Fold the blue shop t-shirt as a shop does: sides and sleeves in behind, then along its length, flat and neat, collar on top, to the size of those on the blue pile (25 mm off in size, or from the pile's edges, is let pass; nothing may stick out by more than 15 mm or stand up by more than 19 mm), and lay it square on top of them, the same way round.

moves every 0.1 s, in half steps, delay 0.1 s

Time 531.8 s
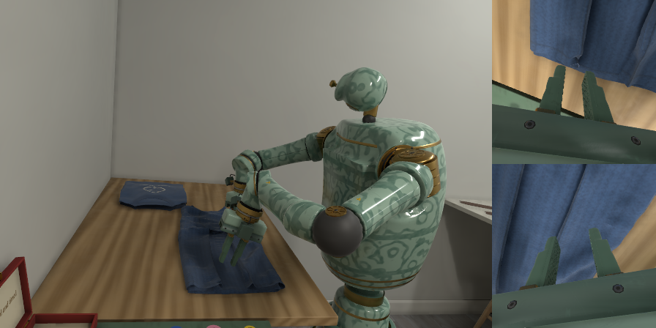C511 R507613539500600500565500576036e514570611 L500612479471595494594530519022e551562419

L494500526 B499514500
L495500528 B499514500
L494498526 B499513500
L494498522 B499512500
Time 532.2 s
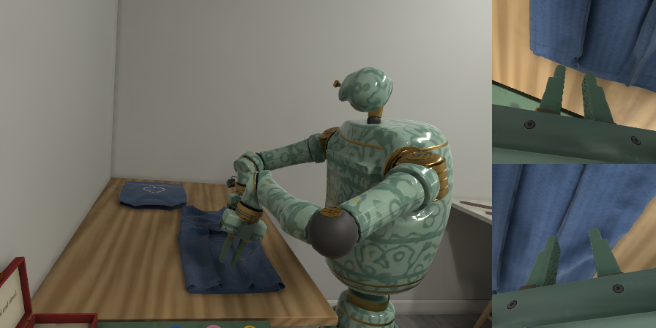C511 R509613533500600500565500576036e515570605 L500612479471596494594530519022e549562418

L494498522 B499511500
L496498521 B499510500
L497498518 B499509500
L496500516 B499508500
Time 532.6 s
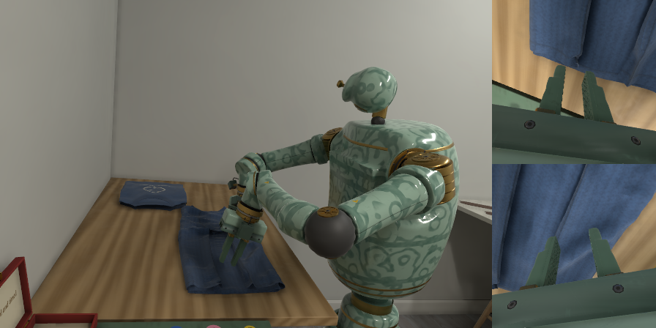C511 R510613528500600500565500576036e517570600 L500612479471596494594530519022e547562417

L496500514 B499507500
L497498511 B500506500
L499498510 B500505500
L500500507 B500504500
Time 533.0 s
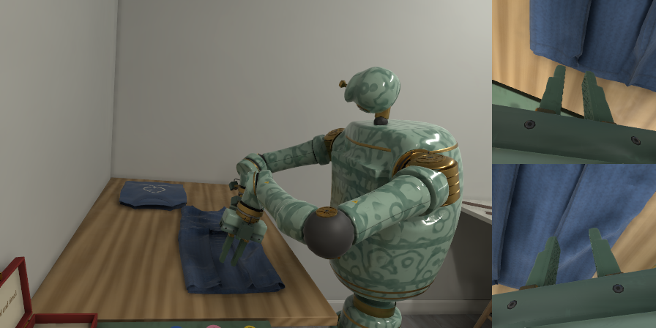C511 R511613526500600500565500576036e517570597 L500612478471595494594530519022e547562417

L500500504 B500503500
hold
L501498502
hold
